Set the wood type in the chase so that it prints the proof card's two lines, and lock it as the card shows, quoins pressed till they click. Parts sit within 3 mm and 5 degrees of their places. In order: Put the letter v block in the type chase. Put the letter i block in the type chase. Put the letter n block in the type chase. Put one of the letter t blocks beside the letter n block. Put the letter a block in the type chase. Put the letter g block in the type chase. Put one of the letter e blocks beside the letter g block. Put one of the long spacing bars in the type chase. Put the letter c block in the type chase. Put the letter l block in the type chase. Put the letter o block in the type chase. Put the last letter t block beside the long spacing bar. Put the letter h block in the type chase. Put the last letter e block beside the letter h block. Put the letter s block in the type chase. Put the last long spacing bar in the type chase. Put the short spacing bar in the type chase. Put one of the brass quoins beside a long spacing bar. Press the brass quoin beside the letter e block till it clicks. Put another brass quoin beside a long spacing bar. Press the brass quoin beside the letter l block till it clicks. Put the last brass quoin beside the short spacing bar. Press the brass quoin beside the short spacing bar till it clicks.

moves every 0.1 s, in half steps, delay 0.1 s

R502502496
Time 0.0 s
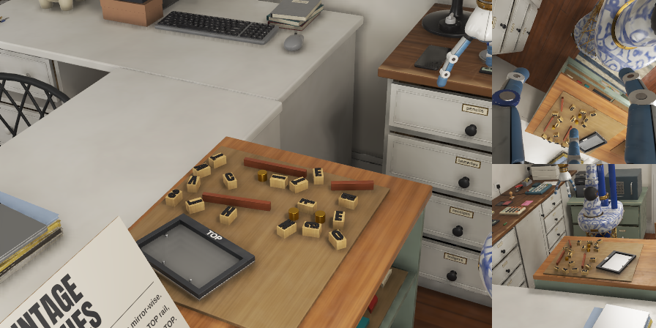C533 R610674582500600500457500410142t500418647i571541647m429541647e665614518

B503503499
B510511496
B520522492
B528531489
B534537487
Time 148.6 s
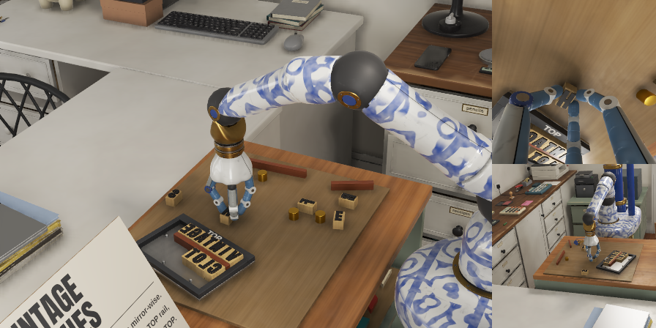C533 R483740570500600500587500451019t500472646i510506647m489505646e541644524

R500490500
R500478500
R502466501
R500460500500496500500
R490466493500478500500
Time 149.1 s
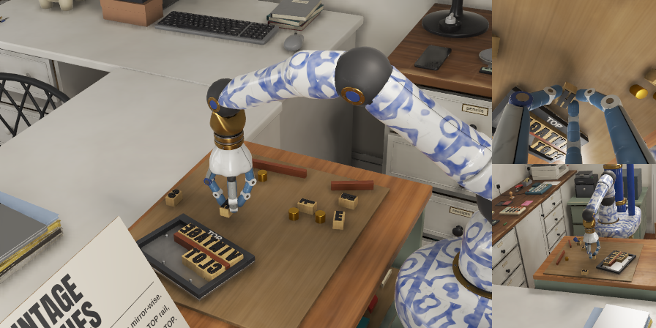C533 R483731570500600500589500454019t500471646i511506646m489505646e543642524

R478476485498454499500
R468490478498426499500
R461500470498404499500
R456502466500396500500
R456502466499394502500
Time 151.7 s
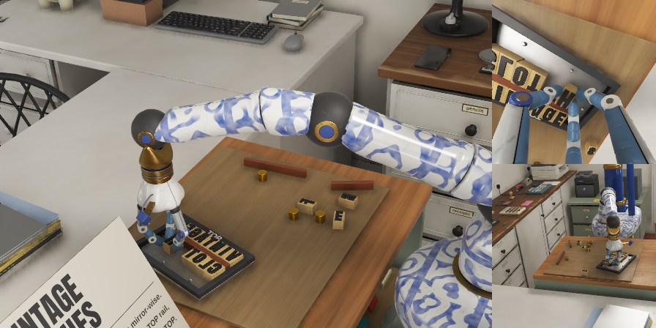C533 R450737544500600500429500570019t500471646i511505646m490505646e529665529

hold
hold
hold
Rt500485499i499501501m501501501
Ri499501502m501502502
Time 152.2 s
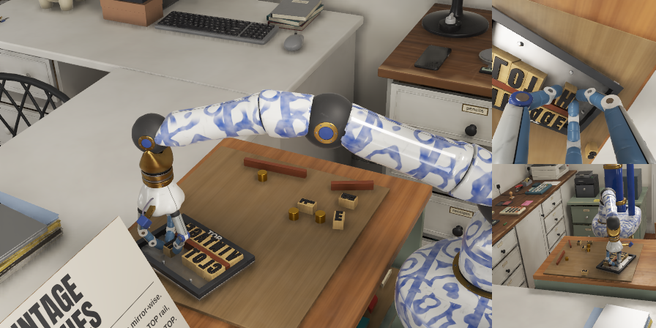C533 R450738544500600500429500570020t500469646i511505646m490505646e529665529

Rt500485499m501503502
Rt500497500i499500500m500501500
Rt500504501i500499499m500499499
Rt500506501
hold
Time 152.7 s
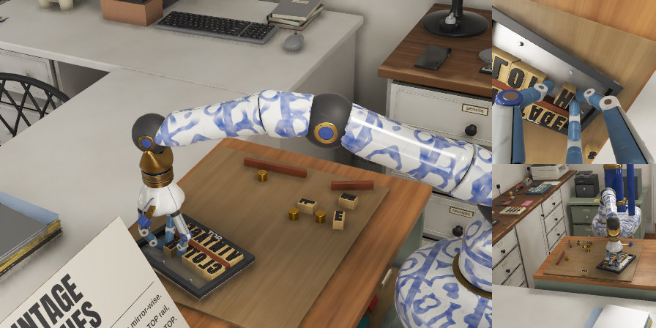C533 R450738544500600500429500570026t500460646i510506647m490506647e529665529

hold
Rt500501500
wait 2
R499490502
R498478504
R498476504
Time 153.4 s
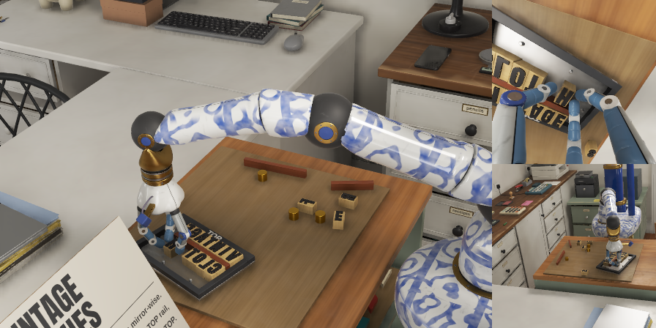C533 R450735544500600500429500570025t500462646i510506647m490506647e529665529

R497482505502500501500
R483488521507502508500
R472492535512502517500
R471498537513500519500
R475504530512500517500
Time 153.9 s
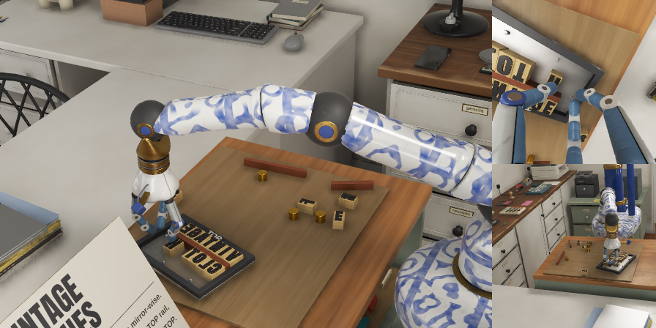C533 R444732551489599508430486570025t500462646i510505647m490506647e530664530

R483516516
R496524503
R507518494
R518506486
R526502482
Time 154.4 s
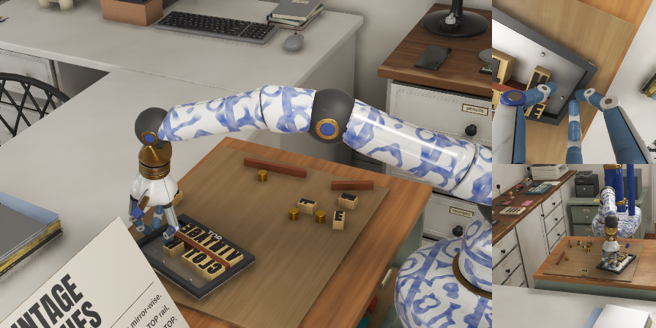C533 R444735551486599510431483570025t500462646i510505647m490506647e531661529

R528502478
R524500482
R517500488
hold
hold
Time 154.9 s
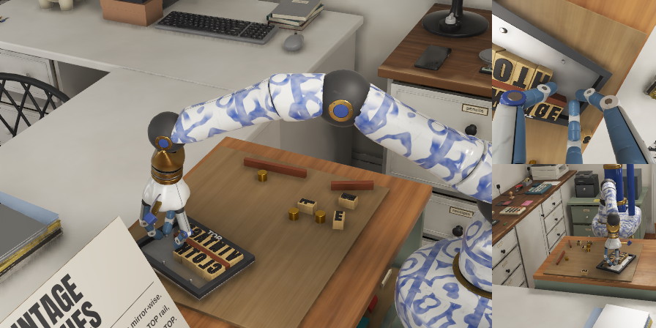C533 R449735547486599510431483570024t500462646i510505647m490506647e535653527

R498500504
R495498506
R496498505
hold
hold
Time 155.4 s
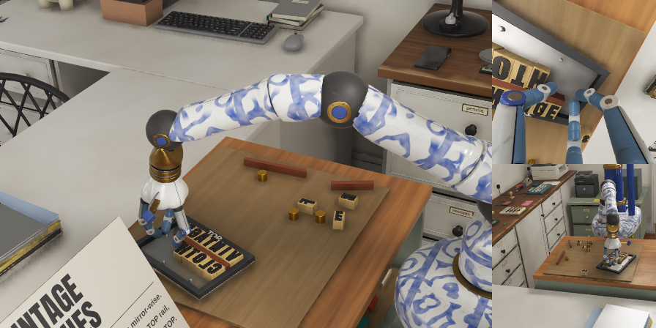C533 R448734548486599510431483570024t500462646i510505647m490506647e534654527

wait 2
R499488502
R503476504500504500500
R524484505497520501500
R552498507495542502500
R585500512490566502500
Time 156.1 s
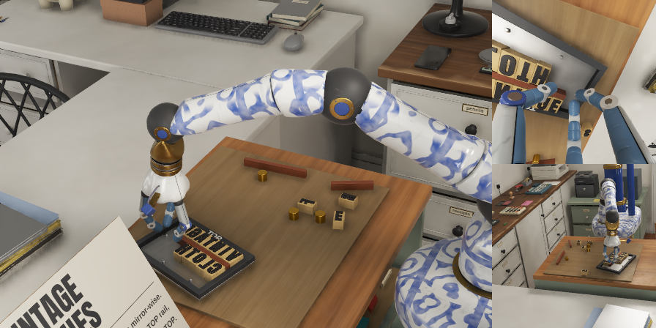C533 R452731549487599510439484578025t500462646i510505647m490506647e538648526

R609500512488584501500
R620500513487592500500
R622502513487594498500
R621502515490594498500
R621500515492596498500
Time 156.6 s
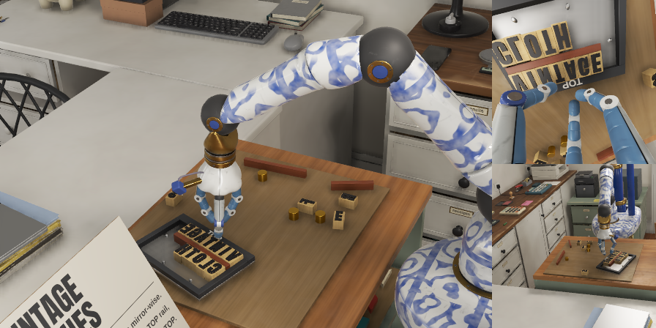C533 R483731553492599507516494599025t500462646i510505647m490506647e555630522

R622500513492596498500
R622500513493594497500
R619500514494594495500
R619502514496594494500
R621502515496596494500
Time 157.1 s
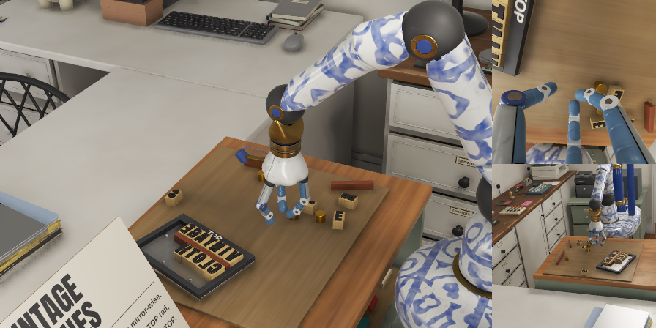C533 R516731557498600504588500548025t500462646i510505647m490506647e572620518

R617502514498592495500
R594506511499576493500
R565508508501554494500
R533508505500528496500
R513504502
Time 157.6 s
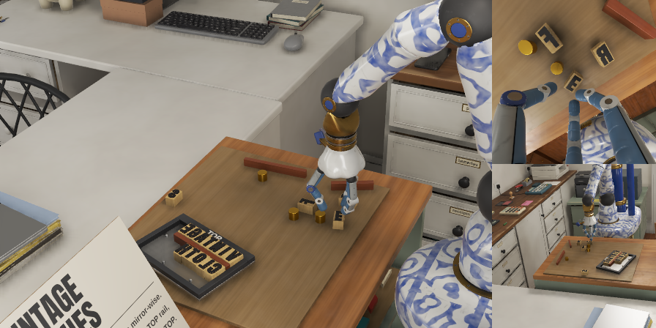C533 R541732560503600502598497481025t500462646i510505647m490506647e582616518

hold
hold
R500516504
R500532504
R500536504
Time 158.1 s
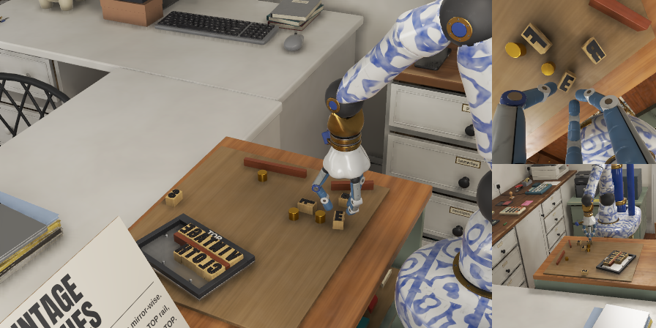C533 R542734561504600501598496480025t500462646i510505647m490506647e579617519

R501530503
R496522500
R491514500
R495508502
hold
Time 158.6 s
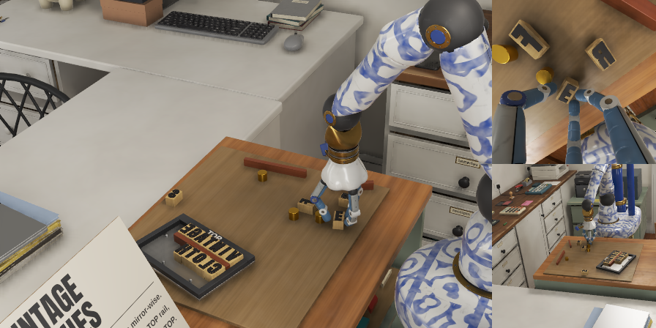C533 R541740561505600501598496480024t500462646i510505647m490506647e574619520

Rt500500501
Rt500501501
Rt500511500
Rt500514499
Rt500508500
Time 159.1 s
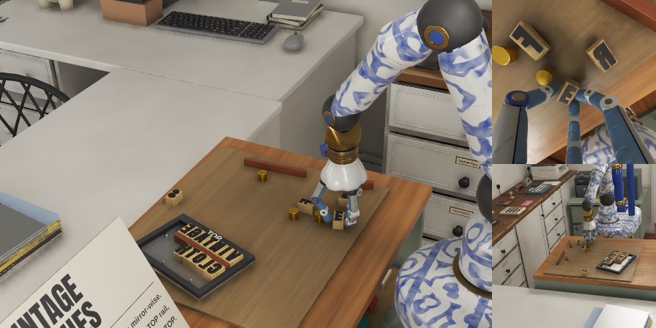C533 R541740562504600501598496480019t500471647i510506647m490507647e574619520

hold
Rt500502499m499497499
Rt500503498i500498499m499496499
Rt500503497i500497499m499495498
Rt500504497
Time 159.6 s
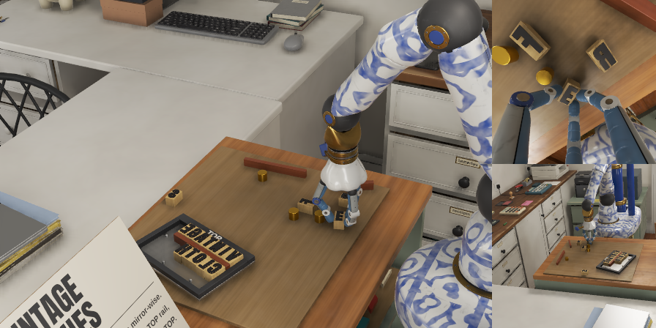C533 R541740562504600501598496480019t500471647i510506646m489506646e574619520

Rt500505497
hold
hold
R500490500
R500478500
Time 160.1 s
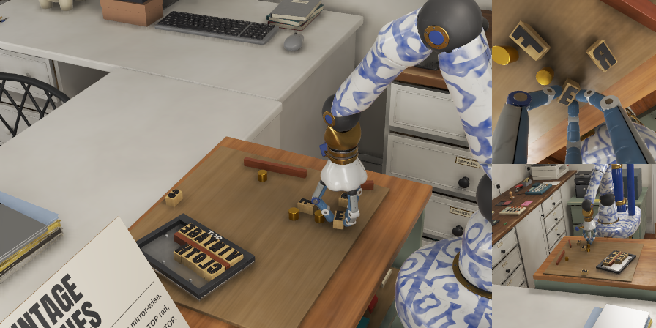C533 R541739561504600501598496480019t500471645i510506646m489505646e575619519

R500466500
R496460500500496500500
R474464499500480500500
R447474495498458499500
R414488490498434499500
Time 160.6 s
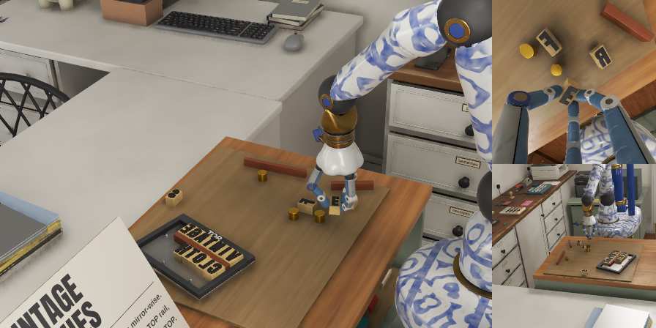C533 R535729561504600502600496496019t500471645i510506646m489505646e579617518

R391500488497416501500
R383504486495408502500
R379504485496404503500
R378504487498404504500
R380506487498404504500
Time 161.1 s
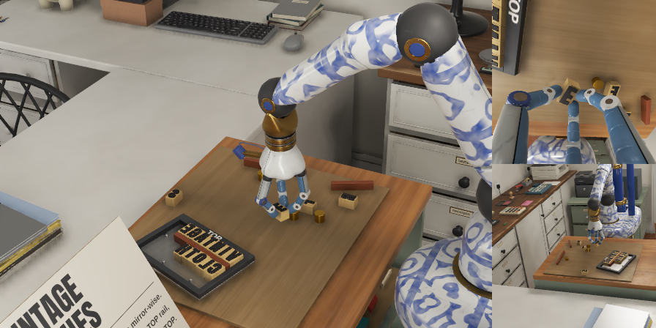C533 R503729557502600502568497574019t500471645i510506646m489505646e561625520

R380506487496404503500
R378504487498404504500
R378504487499406506500
R378504487500406504500
R380504487500406504500
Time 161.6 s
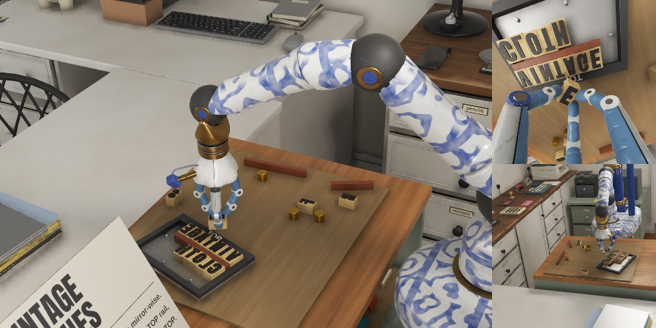C533 R470729552499600502483498599019t500471645i510506646m489505646e543642527

R384506487500408504500
R405510490500424504500
R432514494501446503500
R465512499501472503500
hold
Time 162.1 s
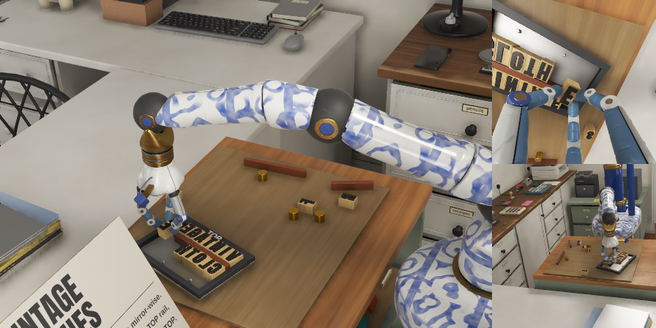C533 R448730550497600501430497572019t500471645i510506646m489505646e529666531

R497502501
R500502500501500503500
hold
hold
R500514500502498505500
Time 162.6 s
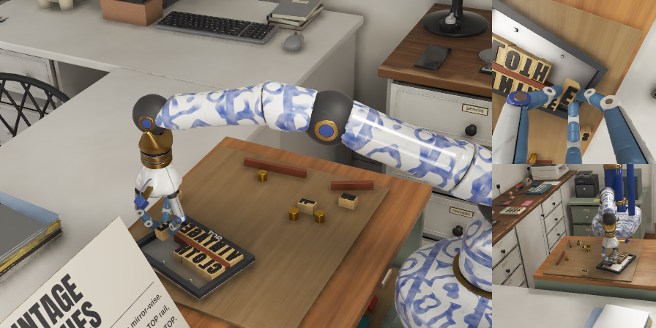C533 R448730550495600501430496571019t500471645i510506646m489505646e530665531

R502526496505498509500
R504530497503498508500
R504528502
R503522504500500500500
R504514502
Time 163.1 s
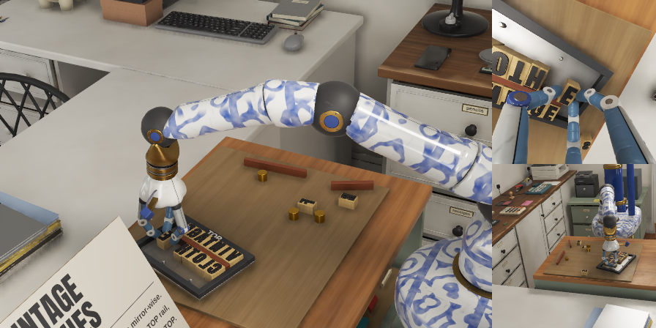C533 R448737550491600503429491570019t500471645i510506646m489505646e532660530

hold
hold
hold
R500502500t500495500i501500500m501501501
Rt500492500i501500501m502501502
Rt500490500m503502502
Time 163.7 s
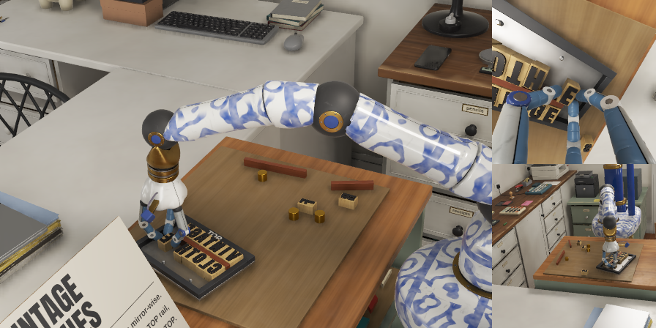C533 R448738550491600503429491570021t500468645i510506646m489506646e532660530

Rt500495501m501500501
Rt500500501m500499499
Rm499499499
Ri499500499
Rt500500501
hold
Rt500499500
hold
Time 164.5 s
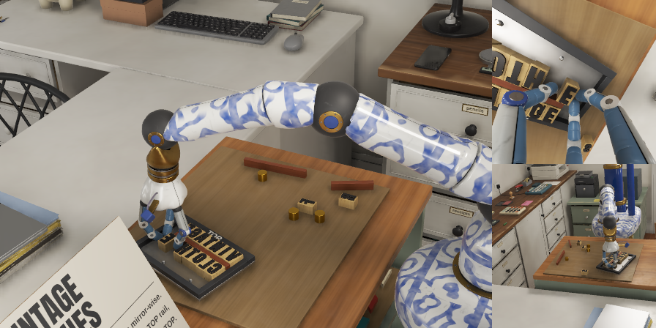C533 R448738550491600503429491570024t500462647i510506646m490506647e532660530

hold
R499488502
R498474504
R498472504
R496478505
R478486514506500507500
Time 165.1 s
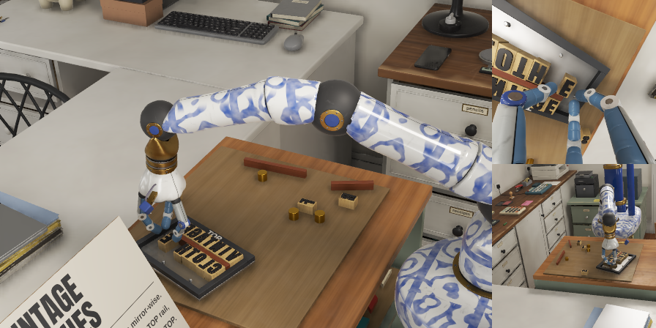C533 R448732550491600503429491570024t500462647i510506646m490506647e532660530

R464494525511502514500
R464500529511502514500
R472506527509502513500
R483518516
R496524503
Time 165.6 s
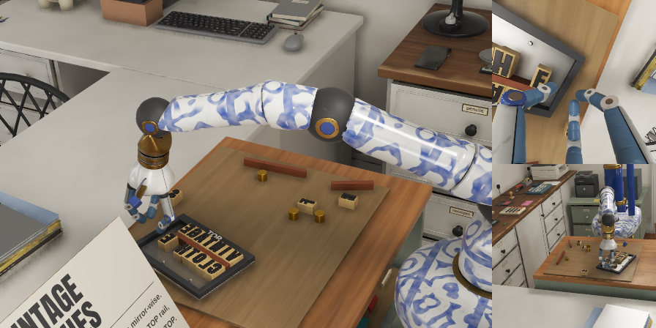C533 R440733557481597511432479570024t500462647i510506646m490506647e530664531

R507518494502500501500
R516506485
R524502478
R525502474
R521500479
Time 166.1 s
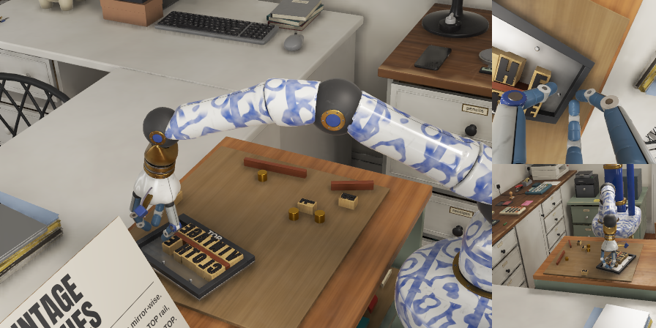C533 R444735553480597512432477570024t500462646i510506646m490506647e533656528

R513500486
R507502494
R503502499
R496500503
R495498506
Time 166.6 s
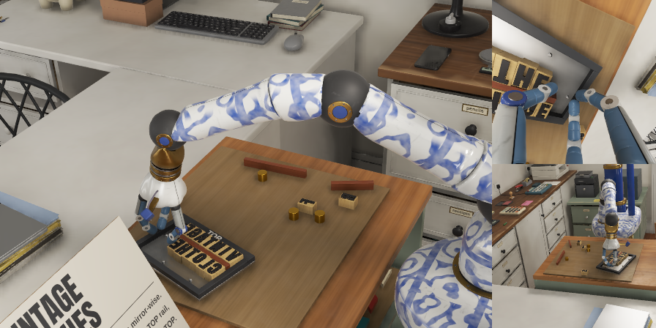C533 R446734551480597512432478570024t500463646i510506646m490506647e534654527

R496498505
R499500502
hold
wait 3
R499488502
R498476508
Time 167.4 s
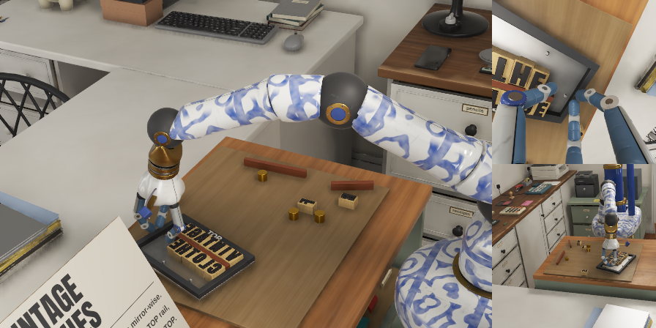C533 R445733552480597512432478570024t500462646i510506646m490506647e534654527

R501486527502494501500
R502500552502488501500
R504506584504482500500
R507508607504478500500
R508508614504474500500
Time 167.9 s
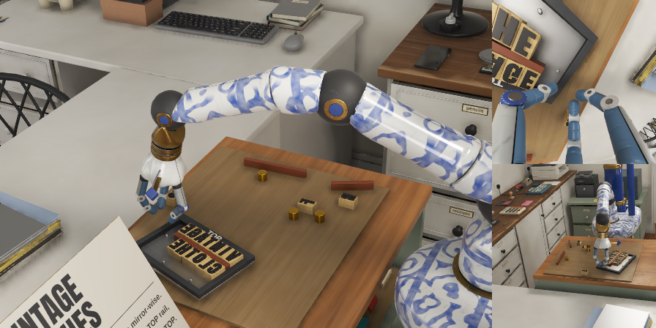C533 R445731570479597512424476560024t500462646i510506646m490506647e535659537

R508506614506474501500
R506508591506480501500
R504510566504486500500
R502506534
hold
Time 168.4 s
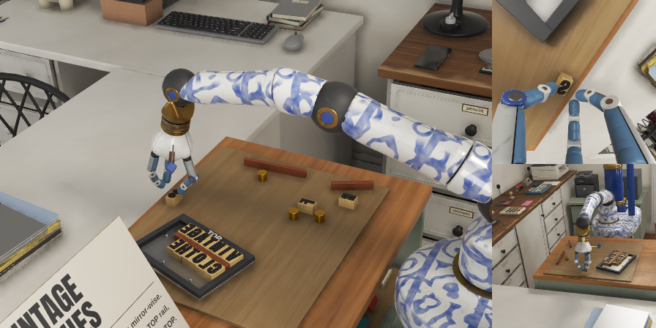C533 R446732591477597512415474545024t500462646i510506646m490506647e534671549

R500502500502500501500
hold
hold
R499512493
R499522488500498500500
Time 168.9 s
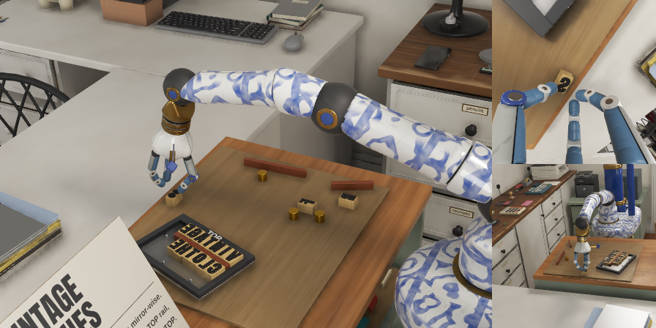C533 R446733591477596512415474545024t500462646i510506646m490506647e534670549

R500528491
R500528496
R504522497
R505516498
hold
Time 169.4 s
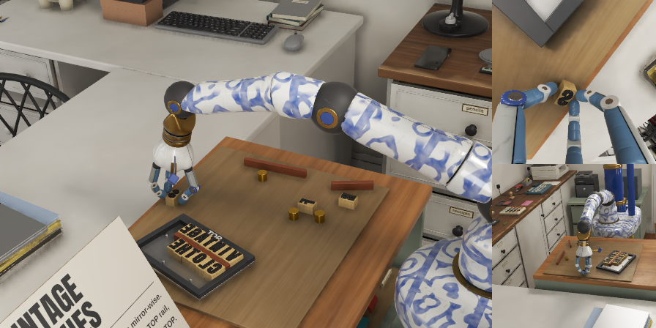C533 R447739590477596512414474544024t500462646i510506646m490506647e534669548

hold
hold
Rt500509500
hold
hold
Rt500505500
